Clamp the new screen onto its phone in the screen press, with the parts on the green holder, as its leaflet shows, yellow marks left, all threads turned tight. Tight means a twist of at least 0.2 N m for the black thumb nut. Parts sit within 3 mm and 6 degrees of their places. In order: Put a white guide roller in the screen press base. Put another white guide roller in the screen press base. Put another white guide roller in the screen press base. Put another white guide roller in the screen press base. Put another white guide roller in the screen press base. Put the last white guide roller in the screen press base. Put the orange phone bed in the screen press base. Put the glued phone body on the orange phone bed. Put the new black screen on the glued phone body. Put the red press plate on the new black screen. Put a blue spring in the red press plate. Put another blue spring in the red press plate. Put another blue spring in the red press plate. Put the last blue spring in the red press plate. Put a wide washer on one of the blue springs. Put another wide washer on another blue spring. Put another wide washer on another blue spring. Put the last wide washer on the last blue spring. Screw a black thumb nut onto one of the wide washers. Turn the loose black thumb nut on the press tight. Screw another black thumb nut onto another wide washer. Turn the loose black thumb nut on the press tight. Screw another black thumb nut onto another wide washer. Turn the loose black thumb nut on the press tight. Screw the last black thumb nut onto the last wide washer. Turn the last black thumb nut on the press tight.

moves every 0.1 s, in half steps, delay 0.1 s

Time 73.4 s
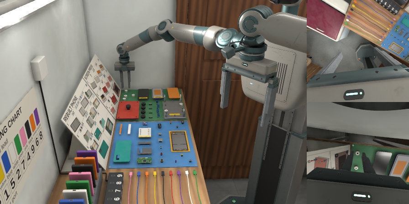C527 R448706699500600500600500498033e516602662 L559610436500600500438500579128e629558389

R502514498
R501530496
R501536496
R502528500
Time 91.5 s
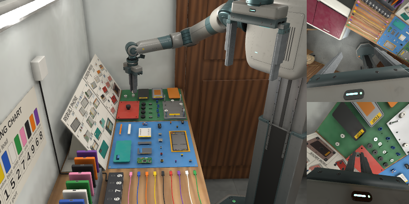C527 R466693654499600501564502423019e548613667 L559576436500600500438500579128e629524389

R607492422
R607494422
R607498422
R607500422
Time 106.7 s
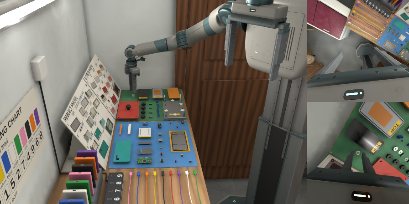C527 R461706681500600500547500412033e541616663 L559576436500600500438500579128e629524389

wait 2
R502496500
hold
R502494500
hold
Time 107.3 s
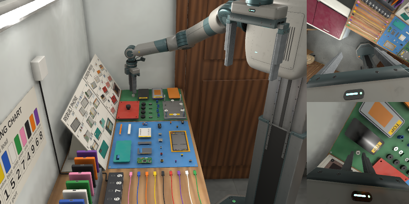C527 R461706681500600500547500412033e541616663 L559576436500600500438500579128e629524389

hold
hold
R506514499
R506530499
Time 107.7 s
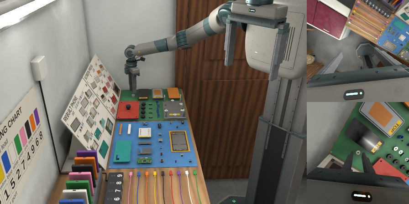C527 R460706681500600500547500412033e541615663 L559576436500600500438500579128e629524389

R506538499
R504530499
R502516500500500500500
hold
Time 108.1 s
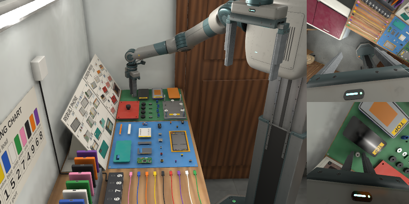C527 R461712681500600500547500412033e540618661 L559576436500600500438500579128e629524389

hold
R504498499500500500467
hold
hold
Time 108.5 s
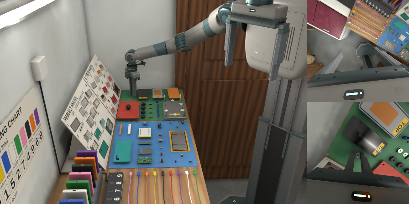C527 R461713681500600500548500412019e539618660 L559576436500600500438500579128e629524389

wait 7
R504476499500498500500e505496505
R506450499500494500500e514486517
R513420493500488500500e528470535
R527406484500482500500e543464544
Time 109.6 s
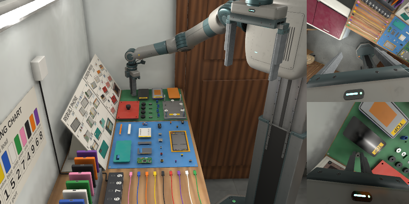C527 R461709681500600500549500413019e541617661 L559576436500600500438500579128e629524389

R555422461500480500500e567476544
R582450438498480498500e588494537
R602476426498480498500e599508529
R607488420498478498500e599514521
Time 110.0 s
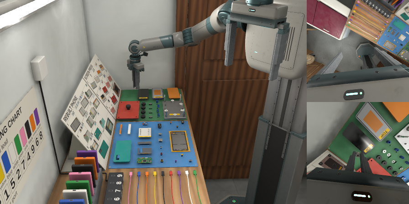C527 R469696675499600501558501419019e553613669 L559576436500600500438500579128e629524389

R609496420498478498500
R608502418498480498500
R608508418498480498500
R609512420498480498500
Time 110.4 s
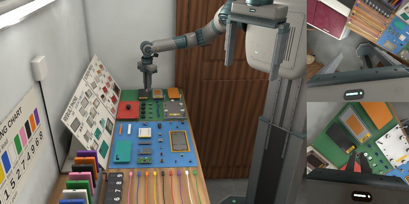C527 R489695659499600501570501428019e575615673 L559576436500600500438500579128e629524389

R605520423498480498500
R597526429500480498500e564516494
R575536442500482498500
R554540459498486498500
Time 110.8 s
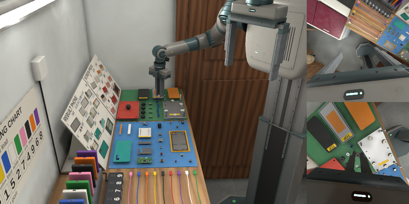C527 R505698647500600500577501436019e585617673 L559576436500600500438500579128e629524389

R530538477
R514530491
R506518499
hold
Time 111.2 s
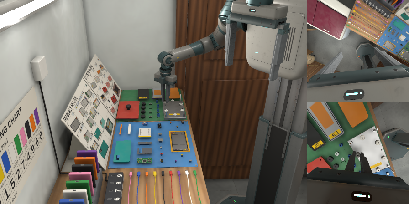C527 R512705641500600499581499441019e589620671 L559576436500600500438500579128e628524389

hold
hold
R500500500502500502500
R500504500
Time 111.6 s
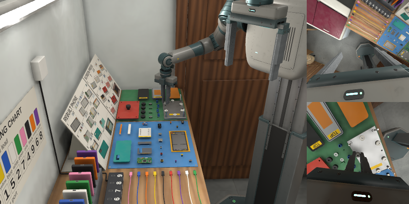C527 R512706641500600500581500441019e590620670 L559576436500600500438500579128e628524389

R500508500
R502512500
R502514500
R502514500
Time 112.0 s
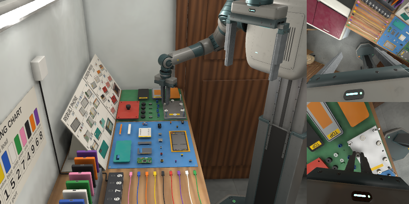C527 R512708641500600500581500441019e589621670 L559576436500600500438500579128e629524389

hold
hold
hold
R502498500500500500511
hold
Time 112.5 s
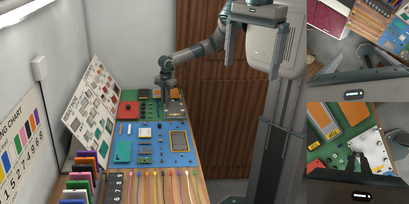C527 R512710641500600500581500441019e589622670 L559576436500600500438500579128e628524389

hold
hold
R504494501
R504476501500494500500
R505452503500486500500e503478512
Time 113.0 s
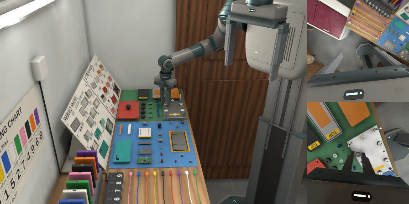C527 R511709641500600500581500441030e589622670 L559576436500600500438500579128e628524389

R506424515500476500500e518484508
R514408534500470500540e536500498
R522414563500466500540e554508492
R533432589500466500540e559506491
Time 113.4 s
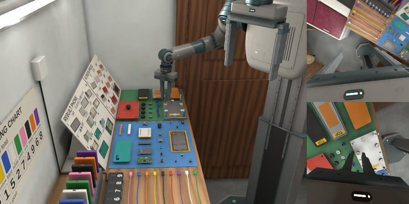C527 R513696645500600500589500454060e595619670 L559576436500600500438500579128e628524389

R537458608500464500500e559500491
R541480616500464500500e555504488
R539502618502464500500e545514482
R541518616502466500500e535514484
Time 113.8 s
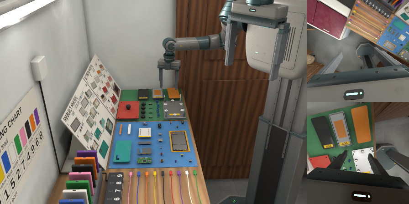C527 R518689661499600499596501472084e603619669 L559576436500600500438500579128e629524389

R537536607502464500500e524520480
R533550593502466500500e514522480
R525560564502470500500e504522483
R515562540502478500500
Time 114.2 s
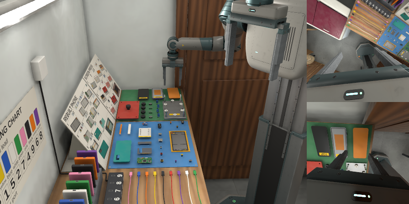C527 R524694680500600499600500494084e608623665 L559576436500600500438500579128e628524389

R508550519502486500500
R504534507
R502516502
hold
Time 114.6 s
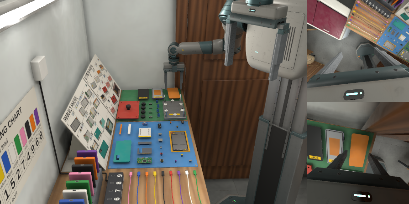C527 R526704686500600499600500505084e607625664 L559576436500600500438500579128e628524389

hold
hold
R503514497
R503528497
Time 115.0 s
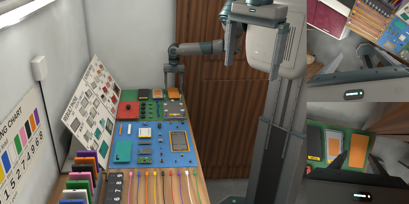C527 R526705686500600500600500505084e607625664 L559576436500600500438500579128e628524389

R503532497
R502526500500502502500
R502514500
hold
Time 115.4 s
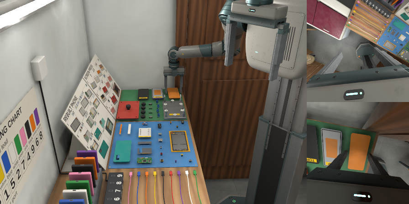C527 R526710685500600500600500504084e607627663 L559576436500600500438500579128e628524389

hold
R504498499500500500460
R502498502500500500460
R502498502500500500460e499506496
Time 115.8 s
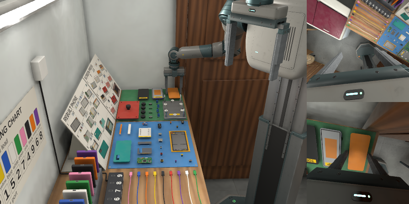C527 R526711685499600500600501504072e607627662 L559576436500600500438500579128e628524389

R502498502500500500490
R502498500500500500490
R502498500500500500490
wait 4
R502476500
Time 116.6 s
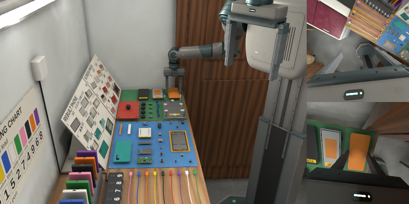C527 R526711685500600500600500504071e607628662 L559576436500600500438500579128e628524389

R503450495
R501420477e516476515
R501404452e517476512
R499406424e514484507
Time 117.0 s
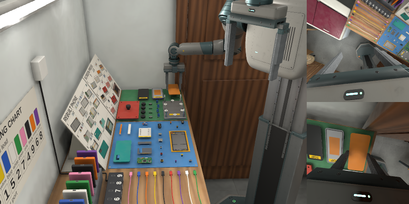C527 R526702683499600500600501504071e608625664 L559576436500600500438500579128e628524389

R500416408e507492503
R498432392498502498500e499506496
R498446384e492514494
R496464376e485524487
